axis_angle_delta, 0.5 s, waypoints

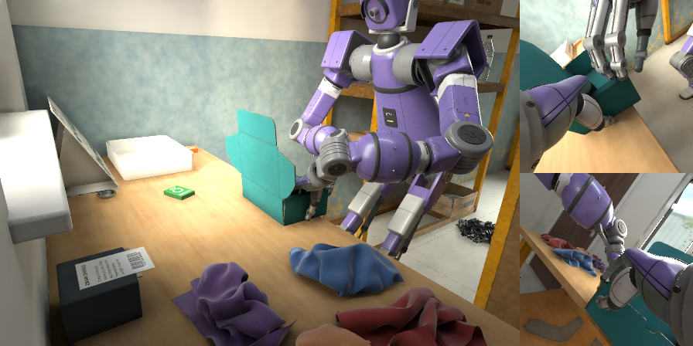R 416 110 814, 52 35 -78, 65 44 63, 39, tips 15 22 124, 21 74 125, 4 78 125, -12 74 122. L 501 120 757, 0 -2 -100, 3 100 -2, 7, tips 16 -36 124, 20 -58 125, 4 -58 125, -13 -58 121. Base. Camera 1041 741 1155, -50 -80 -33, -85 53 2

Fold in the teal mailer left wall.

right position: 0.0 -0.6 -1.5; rotation: -0.29 0.61 0.74 2.8; gripper: 4.4; thumb: 0.0 -0.4 0.1; index: 0.0 0.2 0.1; middle: 0.0 -0.2 0.0; ring: 0.0 0.3 0.0
left position: -0.1 0.2 -0.3; rotation: 0.95 0.30 0.13 0.3; gripper: 0.5; thumb: 0.0 -0.1 0.0; index: -0.1 0.0 -0.1; middle: 0.0 0.1 0.0; ring: 0.0 0.0 0.0
base: 0.0 0.0 0.0
